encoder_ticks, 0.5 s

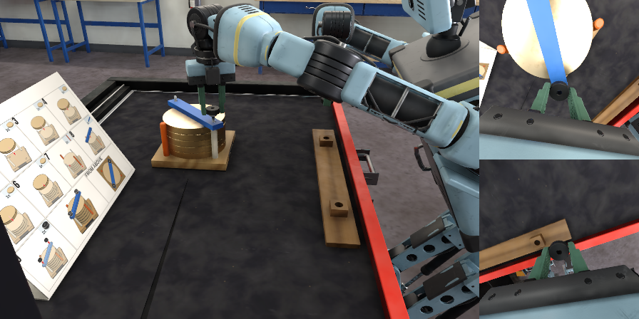R joints 131 35 -76 125 112 -102 -84, 358 -123 125, 0 -2 -100, -5 -100 2, 35. L joints 141 2 -109 37 118 -99 146, 645 95 164, -1 -1 -100, -92 -39 1, 35. Torso joints 390. Base. Camera 409 950 528, 17 -85 -50, -98 -19 -1
3542,2451,1181,3470,3319,891,1093,35,3655,2072,808,2463,3394,927,3707,35,390,0,0,2048

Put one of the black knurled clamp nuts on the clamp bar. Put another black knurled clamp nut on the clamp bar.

3542,2450,1181,3469,3319,891,1093,0,3651,2083,810,2489,3389,944,3718,0,390,0,0,2048
